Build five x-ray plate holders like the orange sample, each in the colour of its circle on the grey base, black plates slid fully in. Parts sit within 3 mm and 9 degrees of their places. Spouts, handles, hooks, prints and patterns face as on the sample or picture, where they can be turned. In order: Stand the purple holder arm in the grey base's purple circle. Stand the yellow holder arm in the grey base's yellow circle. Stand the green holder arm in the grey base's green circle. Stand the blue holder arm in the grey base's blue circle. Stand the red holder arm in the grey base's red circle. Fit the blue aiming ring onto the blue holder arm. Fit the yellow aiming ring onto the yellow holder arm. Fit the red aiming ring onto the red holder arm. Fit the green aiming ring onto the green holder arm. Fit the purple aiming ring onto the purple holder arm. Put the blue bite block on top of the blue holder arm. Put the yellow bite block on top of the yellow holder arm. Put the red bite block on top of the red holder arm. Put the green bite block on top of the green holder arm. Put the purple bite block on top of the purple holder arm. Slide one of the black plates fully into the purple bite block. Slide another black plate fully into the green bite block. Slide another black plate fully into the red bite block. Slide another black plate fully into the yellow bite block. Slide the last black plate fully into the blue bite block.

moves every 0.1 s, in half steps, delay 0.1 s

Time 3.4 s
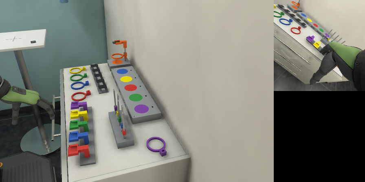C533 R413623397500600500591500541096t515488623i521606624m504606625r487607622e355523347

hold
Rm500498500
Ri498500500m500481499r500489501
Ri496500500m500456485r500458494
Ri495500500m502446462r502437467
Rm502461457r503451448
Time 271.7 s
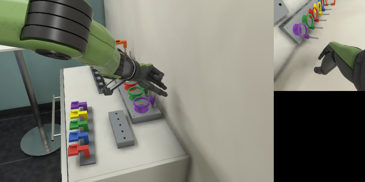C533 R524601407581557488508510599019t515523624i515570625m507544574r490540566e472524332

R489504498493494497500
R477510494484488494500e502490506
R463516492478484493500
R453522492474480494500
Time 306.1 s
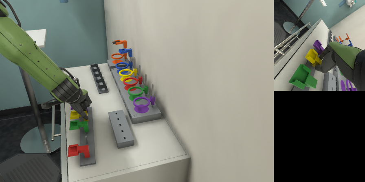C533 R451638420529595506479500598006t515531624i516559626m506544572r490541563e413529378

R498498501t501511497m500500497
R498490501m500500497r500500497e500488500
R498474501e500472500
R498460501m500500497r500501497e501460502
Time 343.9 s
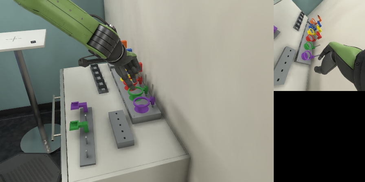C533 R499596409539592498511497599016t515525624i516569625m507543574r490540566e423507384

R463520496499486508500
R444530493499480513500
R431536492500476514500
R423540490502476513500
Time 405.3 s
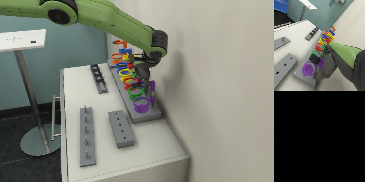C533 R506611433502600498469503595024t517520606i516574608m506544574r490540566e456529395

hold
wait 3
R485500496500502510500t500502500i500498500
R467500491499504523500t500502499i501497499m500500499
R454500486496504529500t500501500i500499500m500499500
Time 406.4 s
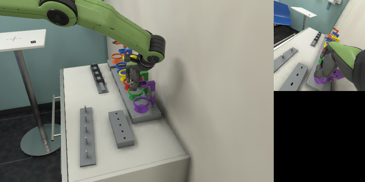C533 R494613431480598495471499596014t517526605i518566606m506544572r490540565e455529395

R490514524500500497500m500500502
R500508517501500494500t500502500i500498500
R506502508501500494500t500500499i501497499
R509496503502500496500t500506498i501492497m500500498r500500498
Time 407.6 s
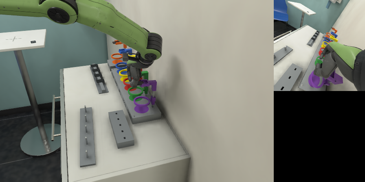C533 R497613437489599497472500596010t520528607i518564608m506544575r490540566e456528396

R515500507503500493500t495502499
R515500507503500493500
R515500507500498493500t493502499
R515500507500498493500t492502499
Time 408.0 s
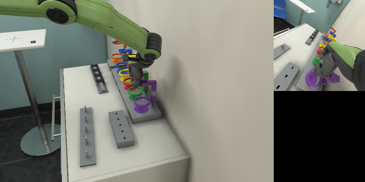C533 R499613437494600499472499596010t521528607i518564608m506544575r490540566e456528395

R515498507501498494500
Rt492503499
hold
Rt491504498
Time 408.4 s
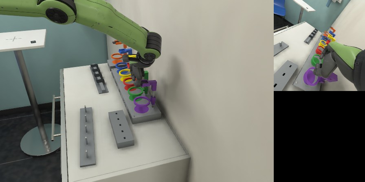C533 R500613438497600499472500596010t521528607i518564608m506544575r490540566e456528395

Rt490504498
Rt489504498
hold
Rt488504498
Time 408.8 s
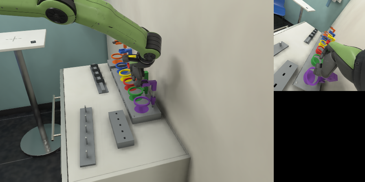C533 R500613437497600499473500596010t520529607i518564608m506544575r490540566e456528395

hold
R506500505t488504497
R501500504498496504500t488504497
R495500503497496507500t487504497
R492500503497496509500
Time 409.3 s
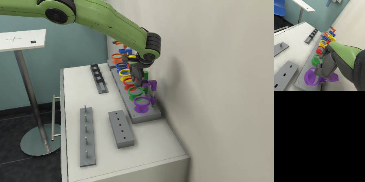C533 R499614437496600499473500596009t518530606i518564608m506544575r490540566e456528395

R490502500497496509500
R487502499497496509500t492503499
R486500498497496509500
R492490496497496509500t495502499
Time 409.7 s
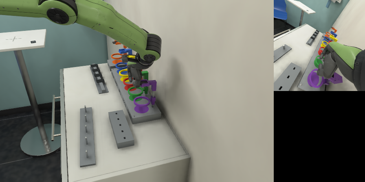C533 R497614437490599497472500596007t511532605i518564608m506544575r490540566e456528396

R500482493499498508500t497497501i499504500
R510480486t497490501i499509500
R517484479499498498500t498488501
R521492478500498493500t503492501
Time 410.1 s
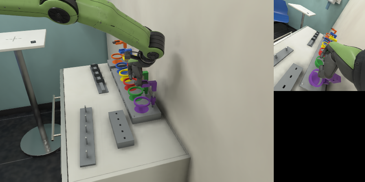C533 R498611435486599496472500596016t507526606i517570608m506544575r490540566e456528396

R525496483503500491500t509495501
R515500490503500493500t509499500
R505500497
hold
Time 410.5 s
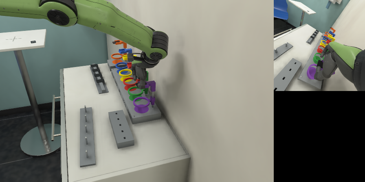C533 R502611431492600498471500596023t515520607i517573608m506544575r490540566e455529395

hold
hold
hold
R497496500501500502500
R493492500501498504500
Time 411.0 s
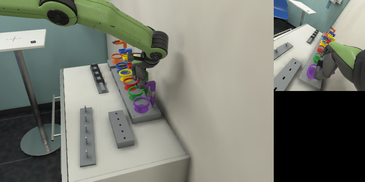C533 R502610431492600497471500596023t516520606i517573608m506544575r490540566e455529395

R490488500500496507500
R489486498501496509500t500499500i500501500
R491488497500496507500
R491492497500498507500
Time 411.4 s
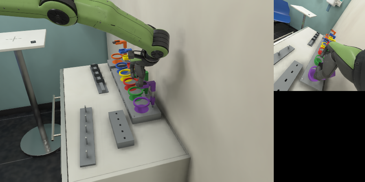C533 R500608431487599498469498595023t516520606i517574608m506544575r490540566e455529395

R494494499
hold
hold
hold
B500500504
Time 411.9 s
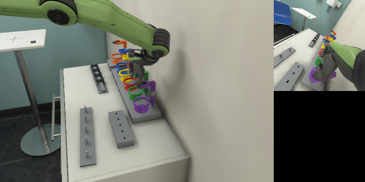C533 R499607431484599498469497595024t516520606i517574608m506544575r490540566e455529395

B500500515
B500500532
R498500504500498500500 B500500548
R497500507 B500500560
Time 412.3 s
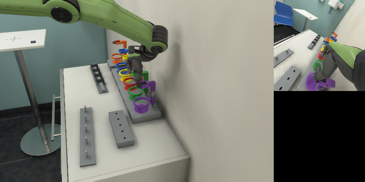C533 R496607441484599497463497593024t516520606i517574608m506544575r490540566e455529401

B500500566
B500500568
B500500566
B500500560
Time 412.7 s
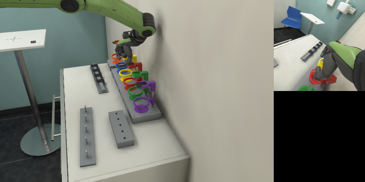C533 R484607475486599494444497583024t516520606i517574608m506544575r490540566e452529426

B500500550
B500500536
B500500519
R502500496
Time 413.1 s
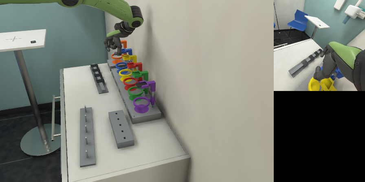C533 R471607496487599492433497575024t516520606i517574608m506544575r490540566e446529445

R504500495
hold
hold
hold
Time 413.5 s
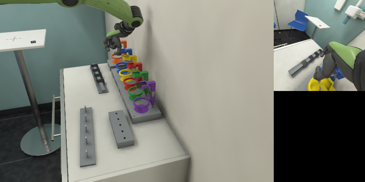C533 R472607495487599492433497575024t516520606i517574608m506544575r490540566e446529446

R488518501498504501500
R477538499497508502500
R464558498495514503500
R456570496494518502500
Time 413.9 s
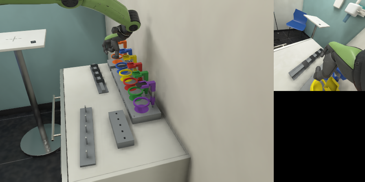C533 R468613495485598491437498577024t516520606i517574608m506544575r490540566e446529445

R454572498497518500500
R457568498498520497500
R460564499498520494500
R464558498500518493500
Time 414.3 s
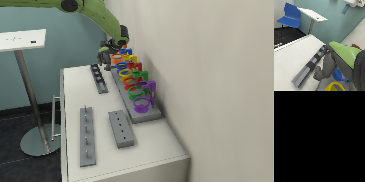C533 R459628495485598490449501586024t516520606i517574608m506544575r490540566e447532441

R471550496503516491500
R479542495504516492500
R489532495504514492500
R496522498504510492500
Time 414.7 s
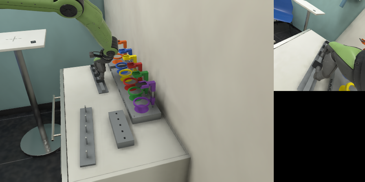C533 R453638494489599493460502592024t516520606i517574608m506544575r490540566e448535437

R500512500504506495500
hold
hold
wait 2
R498504501500502497500
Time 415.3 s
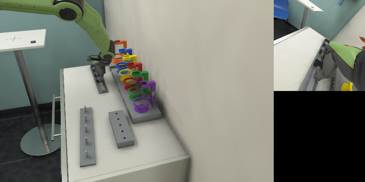C533 R453641494492600496464501593024t516520606i517574608m506544575r490540566e448537434

R498508501502502496500
R500514500504504492500
R500518500506506491500
R500514500504506492500
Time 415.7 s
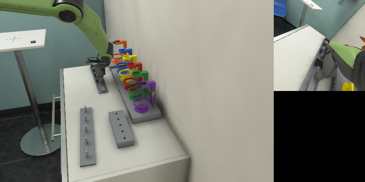C533 R453643494497600498466501594024t516520606i517574608m506544575r490540566e448538433

R500510500504506495500
hold
hold
hold
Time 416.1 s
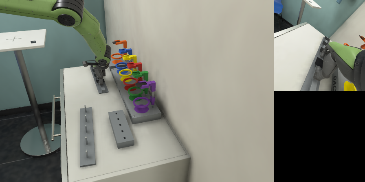C533 R453645494500600500469500595024t516520606i517574607m506544575r490540566e448540430

Rt501504500i500496500
hold
Ri500496500
Rt500503501i500496501
Ri500496501
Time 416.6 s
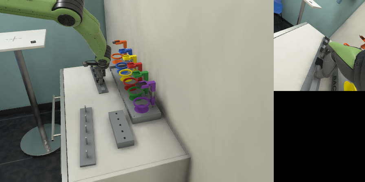C533 R454645494499600500469500595018t517523606i517569607m506544575r490540566e448540430

Rt500503500i500496500
Rt501503500i501495500
Rt500500499i500499500
Rt500502499i500497499m500500498r500500499
R499502498t500505498i501495498m500500497r500500497
Rm500500497
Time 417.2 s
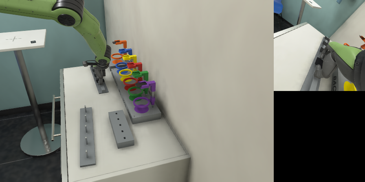C533 R453645494499600500469500595015t517525606i517566608m506544573r490540565e448540430

Rm500500497r500500497
Rm500500497r500500497
Rm500500497
Rm500500497r500500497
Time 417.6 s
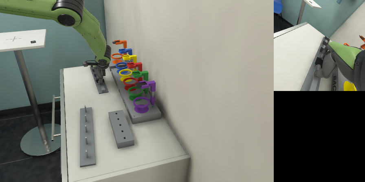C533 R454645494500600500469500595015t517525607i518567608m506544569r490540561e448540430

hold
Rm500500497r500501497
hold
Rm500500497r500501498
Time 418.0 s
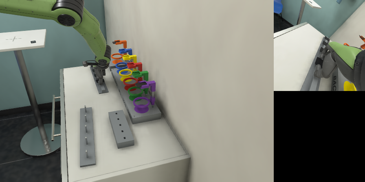C533 R454645494500600500469500595015t517525607i518567608m506544566r490541558e448540430

hold
hold
R499496498m500501499r500501499e500494497
R499484498e500482497
R499466498e500466500
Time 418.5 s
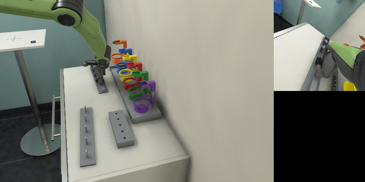C533 R454644494500600500469500595015t517525607i518567608m506544563r490542556e448540430

R497456500e500456500
R497456500e500456500
R499468498e500468500
R500486500
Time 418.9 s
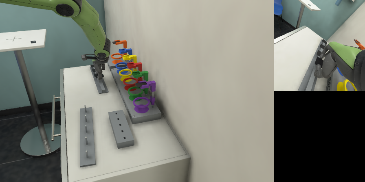C533 R453636494500600500469500595015t517525607i518567608m506545563r490542556e448531430

hold
hold
hold
hold
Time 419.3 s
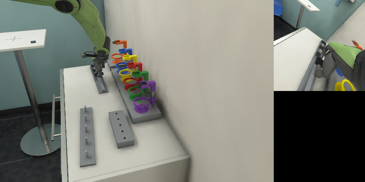C533 R453635494499600500469500595015t517525607i518567608m506545563r490542556e448530430

B500500499
B500500489
B500500474
R502500496 B500500462
